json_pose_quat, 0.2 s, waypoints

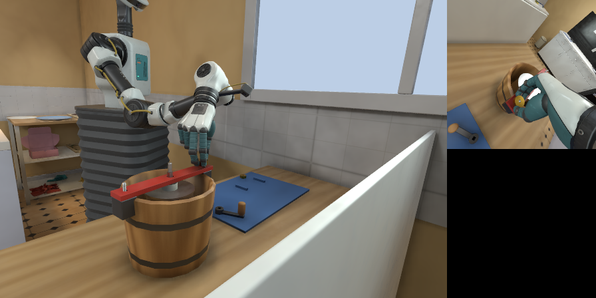R 546 -445 199, 1 1 -100, 6 -100 -1, 20, tips 15 28 125, 24 63 126, 7 64 125, -10 41 58, -21 40 52. Base. Camera 763 -989 366, -28 93 -23, 95 30 4
{"arm": {"position": [0.546, -0.445, 0.199], "rotation": [0.003, -1.000, -0.028, -0.003], "gripper": 0.020, "thumb": [0.015, 0.028, 0.125], "index": [0.024, 0.063, 0.126], "middle": [0.007, 0.064, 0.125], "ring": [-0.010, 0.041, 0.058], "little": [-0.021, 0.040, 0.052]}, "base": [0.000, 0.000, 0.000]}

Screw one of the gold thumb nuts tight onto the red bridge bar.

{"arm": {"position": [0.546, -0.445, 0.200], "rotation": [0.000, -0.984, 0.181, 0.001], "gripper": 0.007, "thumb": [0.016, 0.043, 0.121], "index": [0.023, 0.055, 0.123], "middle": [0.006, 0.057, 0.123], "ring": [-0.011, 0.042, 0.057]}, "base": [0.000, 0.001, 0.000]}
